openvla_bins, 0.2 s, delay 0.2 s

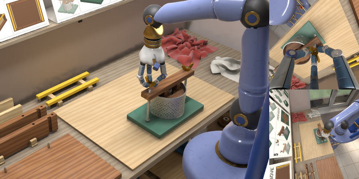R 56 -26 1487, -3 83 55, -92 -24 31, 16, tips 0 -15 146, 16 8 146, -13 7 145. Base. Camera 1020, 3 -83 -56

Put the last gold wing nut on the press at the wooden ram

128 131 129 128 128 128 1 128 128 128 128 128 128 128 128 128 128 128 128
